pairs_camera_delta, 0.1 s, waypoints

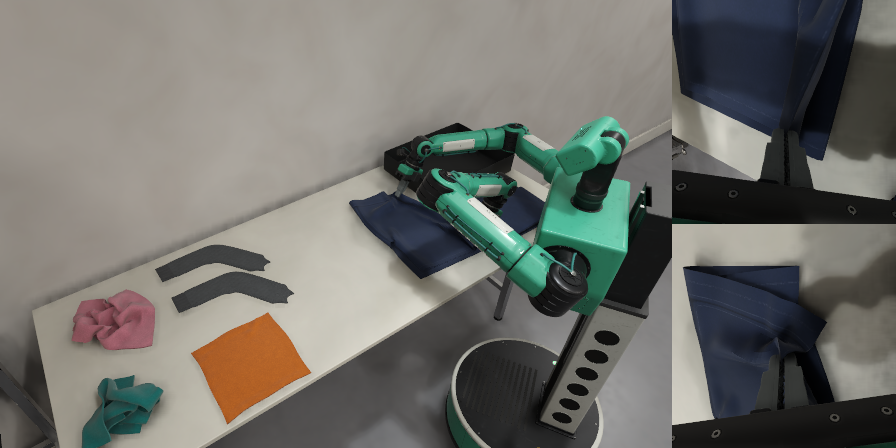R 252 -121 1882, -38 85 37, 66 -3 75, 3. L 486 46 1663, -36 85 39, 78 4 62, 2. Base. Camera 2039, -3 -76 -65

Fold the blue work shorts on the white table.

R: position x=+1 y=+12 z=+11 rotation rx=-0.1 ry=-0.1 rz=+0.1 grip=+3 | L: position x=+3 y=+15 z=+14 rotation rx=+0.1 ry=+0.1 rz=+0.0 grip=+2 | base forward=+0 left=+0 turn_left=+0.0
